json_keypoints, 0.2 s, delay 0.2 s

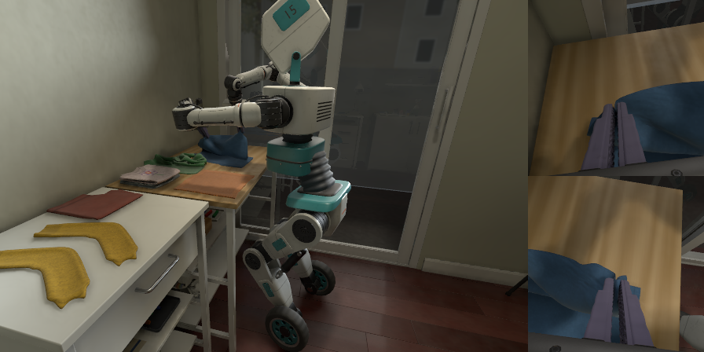R 410 -97 921, 14 -43 -89, -95 -30 0, 9. L 616 -53 869, 21 -70 -69, -95 -30 0, 6. Base. Camera -406 1021 1163, 48 -81 -34, -85 -52 3
{"right": {"points": [393.5, -45.3, 1028.2, 423.6, -92.9, 921.3, 396.4, -101.5, 921.3]}, "left": {"points": [590.6, 30.6, 951.0, 603.9, -56.8, 868.9, 628.4, -49.2, 868.7]}, "base": [0.0, 0.0, 0.000]}

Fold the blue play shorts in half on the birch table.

{"right": {"points": [394.7, -51.3, 1024.4, 431.4, -120.9, 932.7, 404.4, -129.5, 932.8]}, "left": {"points": [591.8, 22.8, 944.0, 609.0, -73.5, 873.5, 632.6, -66.2, 873.5]}, "base": [0.0, 0.0, 0.001]}
